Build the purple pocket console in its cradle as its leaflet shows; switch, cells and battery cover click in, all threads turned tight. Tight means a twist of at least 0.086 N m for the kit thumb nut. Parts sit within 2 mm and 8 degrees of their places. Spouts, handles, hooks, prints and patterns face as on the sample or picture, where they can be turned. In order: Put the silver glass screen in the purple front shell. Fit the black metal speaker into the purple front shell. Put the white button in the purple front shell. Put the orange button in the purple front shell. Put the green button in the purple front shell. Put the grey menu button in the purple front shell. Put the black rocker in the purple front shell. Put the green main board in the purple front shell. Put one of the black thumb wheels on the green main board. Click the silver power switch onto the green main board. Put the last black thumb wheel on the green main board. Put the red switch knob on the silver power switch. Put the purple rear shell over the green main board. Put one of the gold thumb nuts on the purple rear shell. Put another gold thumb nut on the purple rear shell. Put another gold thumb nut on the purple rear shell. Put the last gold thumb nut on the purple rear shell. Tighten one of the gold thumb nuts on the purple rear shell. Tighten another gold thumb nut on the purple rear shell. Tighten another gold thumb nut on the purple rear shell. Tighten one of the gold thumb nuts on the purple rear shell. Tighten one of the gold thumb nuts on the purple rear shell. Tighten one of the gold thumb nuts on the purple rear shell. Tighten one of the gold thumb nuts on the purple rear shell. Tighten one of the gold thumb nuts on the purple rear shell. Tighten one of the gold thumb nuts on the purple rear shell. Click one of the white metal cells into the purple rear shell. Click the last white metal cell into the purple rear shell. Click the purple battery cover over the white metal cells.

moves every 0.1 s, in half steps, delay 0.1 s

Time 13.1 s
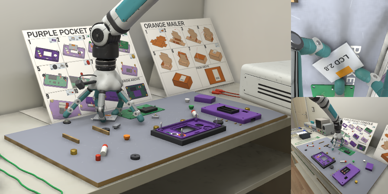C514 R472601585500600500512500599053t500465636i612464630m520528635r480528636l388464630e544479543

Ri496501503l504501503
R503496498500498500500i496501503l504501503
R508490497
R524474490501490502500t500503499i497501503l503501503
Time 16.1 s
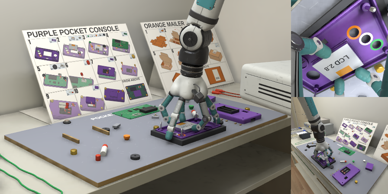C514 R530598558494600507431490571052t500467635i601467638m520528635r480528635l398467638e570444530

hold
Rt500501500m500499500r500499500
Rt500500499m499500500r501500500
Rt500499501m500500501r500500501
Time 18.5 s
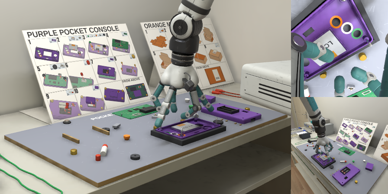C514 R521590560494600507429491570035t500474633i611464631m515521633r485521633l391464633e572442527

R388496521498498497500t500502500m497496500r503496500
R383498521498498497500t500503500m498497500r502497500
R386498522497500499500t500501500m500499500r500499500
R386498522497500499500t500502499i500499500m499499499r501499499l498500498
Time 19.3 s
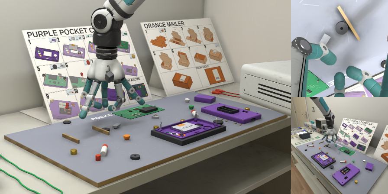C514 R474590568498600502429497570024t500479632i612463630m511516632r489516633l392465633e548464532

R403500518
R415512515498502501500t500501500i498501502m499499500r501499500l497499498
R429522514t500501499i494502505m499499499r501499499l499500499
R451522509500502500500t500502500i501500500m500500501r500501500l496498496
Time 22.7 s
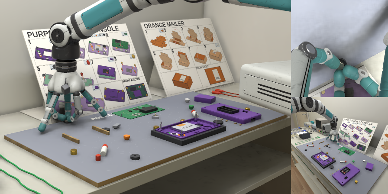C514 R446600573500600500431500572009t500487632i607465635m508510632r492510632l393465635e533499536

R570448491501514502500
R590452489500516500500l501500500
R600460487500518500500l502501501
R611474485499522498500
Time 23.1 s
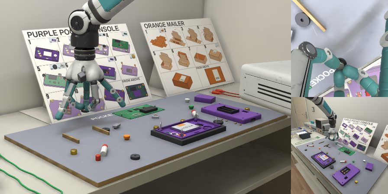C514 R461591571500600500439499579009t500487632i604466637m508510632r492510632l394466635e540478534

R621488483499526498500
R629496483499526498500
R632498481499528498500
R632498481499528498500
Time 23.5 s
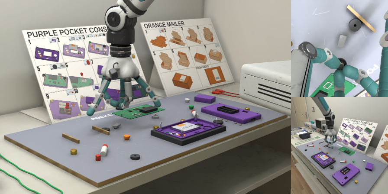C514 R484589568499600500452499588009t500487632i604466637m508510632r492510632l395466636e553459532

R629500480499530498500
R629498483500530500500
R629498483499532498500
R629500483499534498500
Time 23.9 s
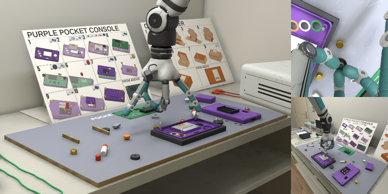C514 R515588564499600500476500597009t500487632i604466637m508510632r492510632l395466636e567446530

R628502481499534498500
R613516484500532500500
R591534488502526499500
R559538492501518497500
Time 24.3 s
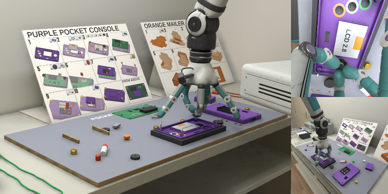C514 R540591561499600500501500600009t500487632i604466637m508510632r492510632l395466636e578439529

R528528496
R511516498
R503504498500500500500
hold
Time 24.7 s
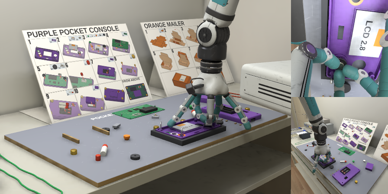C514 R546597560500600500506500600009t500487632i604466637m508510632r492510632l395466636e577441532

hold
R503498501
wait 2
R501500502
hold
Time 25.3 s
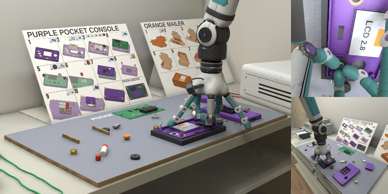C514 R546597560500600500506500600009t500487632i604466637m508510632r492510632l395466636e577441532

hold
R503498498
hold
hold
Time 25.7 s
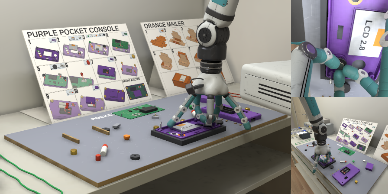C514 R546597560500600500506500600009t500487632i604466637m508510632r492510632l395466636e577441532

R503504498
R503508498
R503508498
R502506499
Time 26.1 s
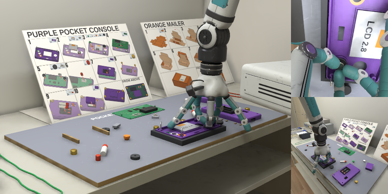C514 R546598560500600500506500600009t500487632i604466637m508510632r492510632l395466636e577442533

hold
hold
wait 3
R503498498
hold
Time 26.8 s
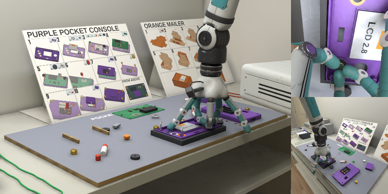C514 R546599560500600500506500600009t500487632i604466637m508510632r492510632l395466636e576442534

hold
R502498499i502499498
Rl499499499
Rt500499500m500501500r500501500l496498497
R502496499t500498500i511496491m501502500r499502500l493497494
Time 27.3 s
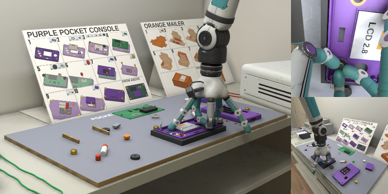C514 R546599560500600500506500600009t500487632i602467638m508510632r492510632l395466635e576442534

R502494499t500498501m501502501r499503501l493498494
R502488499
R502482499
R503482498
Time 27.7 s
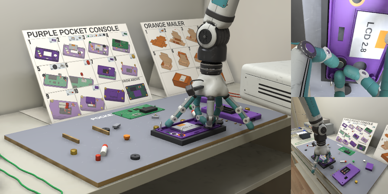C514 R546597560500600500506500600014t500485633i611464631m509512633r491512633l388464629e577442533

R504486500
R503492501
hold
R502498499
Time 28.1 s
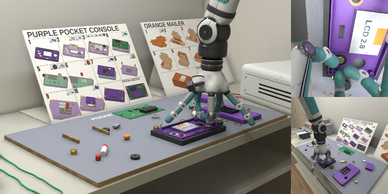C514 R546595559500600500506500600014t500485633i611463630m509512633r491513633l387463629e579440531

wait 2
R501492506t500496500m502503500r498503500
R501486513500496500500m503504500r497503500
R498478539500484500500
R495474571500472500500t500498500
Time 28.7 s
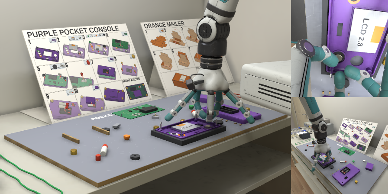C514 R546594561500600500505500600019t500482633i611463630m510514633r490514633l387463629e580440531

R492478600500462500500
R492490616500452500500
R490498624500446500500
R491500626501444502500
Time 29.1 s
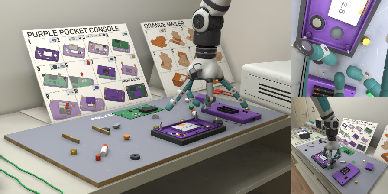C514 R544590577500600500483500598023t500480633i611463630m512516633r489515633l387463629e581442538

R490498624503442501500
R492498623503440501500
R490498624502440499500
R490498624502440499500
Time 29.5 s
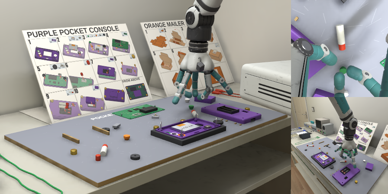C514 R542590605500600499443500582023t500480633i611463630m512516633r489516633l387464629e579451552

R491506614501442502500
R493516599501448502500
R496520569503462501500
R497520537503480501500
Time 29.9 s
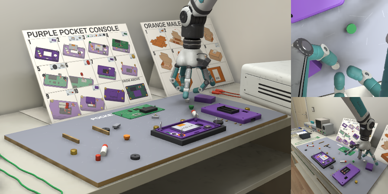C514 R539592633500600499411500546023t500480633i611463630m512516633r489516633l387464629e578465564

R500514514503492501500
hold
hold
hold
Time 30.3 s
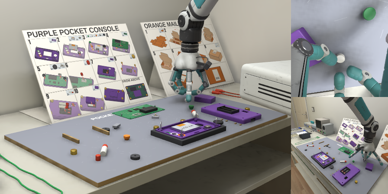C514 R539595638500600500407500537023t500480633i611463630m512516633r489516633l387464629e577469567

hold
R502504499
R499512498
R499518498
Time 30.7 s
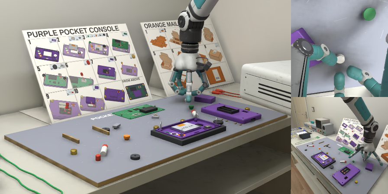C514 R539596638500600500407500538023t500480633i611463630m512516633r489516633l387464629e577470568

R502518499
R503516498
R503512498
R502506499
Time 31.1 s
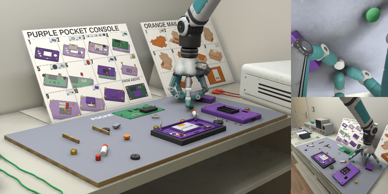C514 R538600638500600500407500538023t500480633i611463630m512516633r489516633l387464629e576472569

hold
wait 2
Rt500504500i501500499m498497500r502497500
Rt500506500m497496500r503496500
Rm497496500r503496500
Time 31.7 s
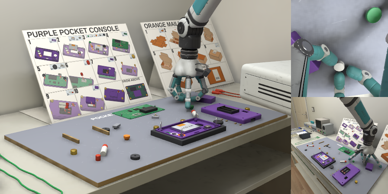C514 R538601638500600500407500538020t500482633i611464631m511515633r489514633l387464629e576473569

Rt500505500m497496500r503496500
Rm497495500r504495500
Rt500502498m499499498r501499498
Ri500500499m499499497r501499497l501500502
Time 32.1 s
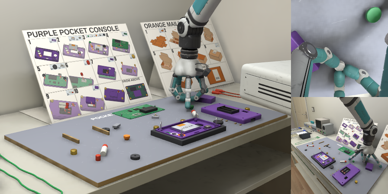C514 R538600638500600500407500538012t500486634i610464632m509511634r492511634l387464629e576472569

Ri499500501m499499497l502501502
Ri499501501r500500499l504501504
Rl506502505
R503494498500498500500
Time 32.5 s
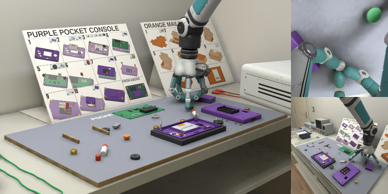C514 R538601638500600500407500538012t500487632i608465633m508512632r492511632l390464631e576472569

R501490494500496500500i499500501l506502504
R499478479500486500500i498500502l504501503
R494462457500468500500m500499500
R488458428500446500500i499500500
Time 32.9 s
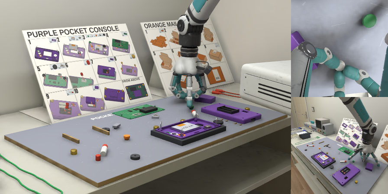C514 R538598635500600500405500530012t500487632i607465634m508512632r492511632l396466636e576470567

R483470402500426500500
R482484389498416501500i500501500
R482492384498410501500i497501502m499499499
R481498382500408500500r500499500
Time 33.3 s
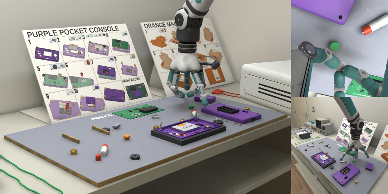C514 R534592614500600500403500474012t500487632i607466634m509511632r492511632l396466636e575458557

R481498382500406500500
R481498382499404498500
R481498382500404500500
R481498382498402501500
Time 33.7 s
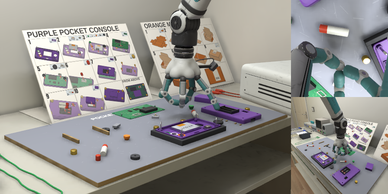C514 R529592588500600501444501417012t500487632i603466637m508511632r491511632l396466637e573450544

R481498382498400501500
R481498382498400501500
R482498384500400500500
R483502397500408500500
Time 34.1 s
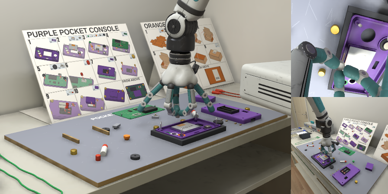C514 R524592563500600501516501401012t500487632i603466637m508511632r491511632l396466637e571445532

R488510418497426499500
R492518446497450499500
R497520473498474501500
R501514490
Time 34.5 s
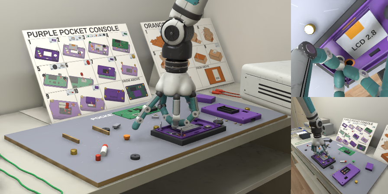C514 R521595547500600500560500420012t500487632i603466637m508511632r491511632l396466637e567444524

R503506498
hold
R502498499500500500500
hold
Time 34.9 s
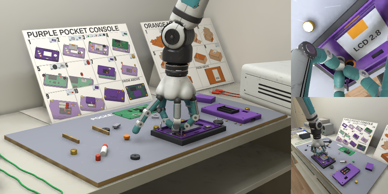C514 R522597547500600500562500421012t500487632i603466637m508511632r491511632l396466637e566445525

hold
R502504499
R502510499
R502512499
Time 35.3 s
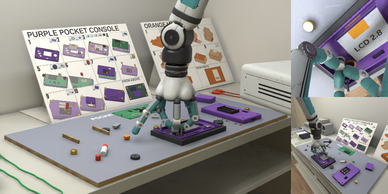C514 R521598546500600500562500421012t500487632i603466637m508511632r491511632l396466637e565445525

R502510499
R502506499
hold
hold
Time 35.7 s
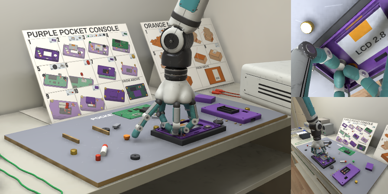C514 R521599546500600500562500421012t500487632i603466637m508511632r492511632l396466637e564446525

Rt500501500
Rt500499500m500499500
R503498501m500501500r500501500
R503496501m501501500r499501500
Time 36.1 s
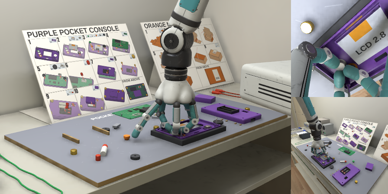C514 R521599546500600500562500421012t500486632i603466637m509511632r492511632l396466637e564446525

R502490499t500499500
R503482498t500499500i502499498r499501500l498499498
R503480498t500499500i506498496l495498496
R503484501t500499500i507498495m500501500l493498495
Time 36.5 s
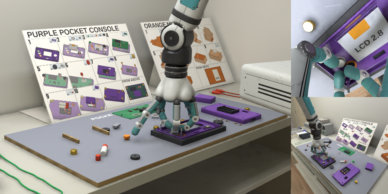C514 R521597546500600500562500421014t500485632i604466636m509512632r491512632l396466636e565445525

R503490501i506498495l494498495
Ri503499497l496499496
R502498499i503499497
Rl496499496
